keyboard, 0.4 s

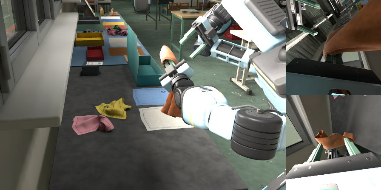R 181 280 1115, -70 64 -32, 59 77 25, 70. L 98 307 1040, -25 -31 92, -76 65 1, 4. Base. Camera 710, 1 40 92, 100 -2 0

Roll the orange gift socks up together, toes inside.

L> a1 f3 s1 e1 l5 x4
